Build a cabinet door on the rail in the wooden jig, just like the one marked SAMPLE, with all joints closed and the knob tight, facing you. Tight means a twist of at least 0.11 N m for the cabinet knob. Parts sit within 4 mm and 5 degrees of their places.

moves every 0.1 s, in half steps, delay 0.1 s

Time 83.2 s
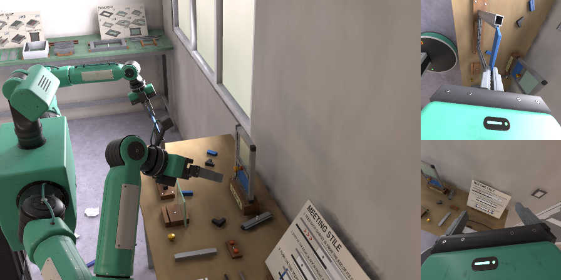C530 R498655480575554539562464431110e447693396 L436723694532594490592471525004e324680693

L516498503493500527500
L516500503493500527500
L514502503494498523500
L510504502494500519500
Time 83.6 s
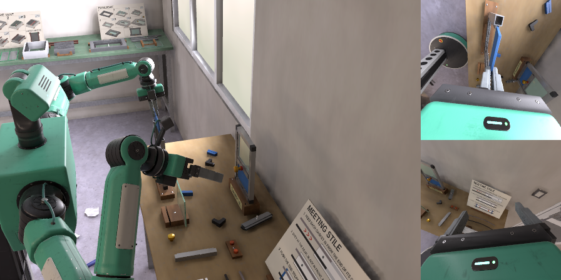C530 R498655480575554539562464431110e447693396 L440723695513598485596491526004e340692698

L504502499
L500498498499500504500
hold
hold
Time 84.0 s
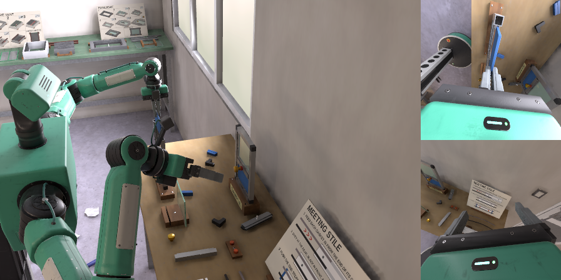C530 R498655480575554539562464431110e447693396 L441724695507598483596498527004e348697699

hold
hold
hold
L498498498
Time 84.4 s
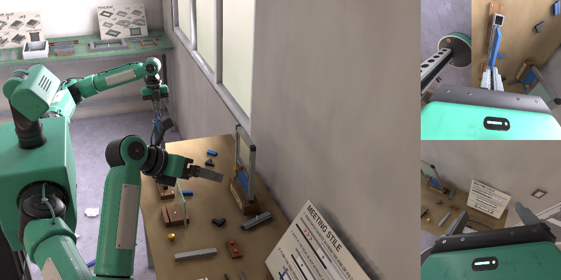C530 R498655480575554539562464431110e447693396 L441724695507598483596498527004e348697699

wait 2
L498514498
L500534498498500502500
L498554498
L498566500
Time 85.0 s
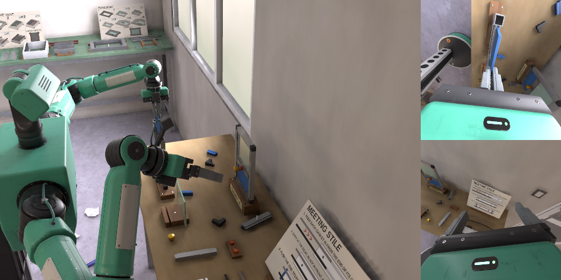C530 R498655480575554539562464431110e447693396 L441728695506598483596499527004e348698699

L498578500500500500500
L496586499
L496590497
L498588500
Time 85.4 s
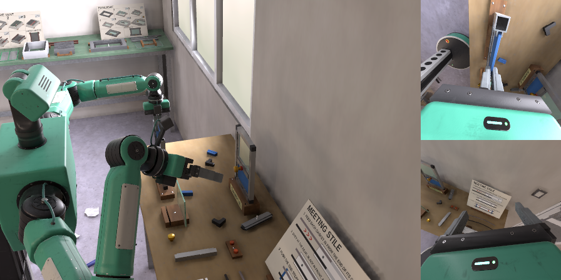C530 R498655480575554539562464431110e447693396 L441744695505598482596500527004e345699699

L498590498
L498588500
L496576499
L496558499
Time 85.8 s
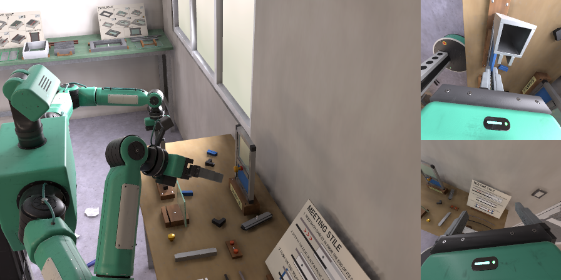C530 R498655480575554539562464431110e447693396 L441763695505598482596500527004e345702698

L498530498
L498508498
hold
hold
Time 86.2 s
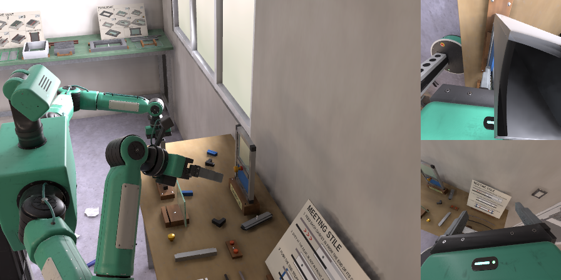C530 R498655480575554539562464431110e447693396 L441772695505598482596500527004e346704698

hold
hold
L498496498
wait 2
L498496498
L498508500
L498528500500502500500
L496538499502502500500
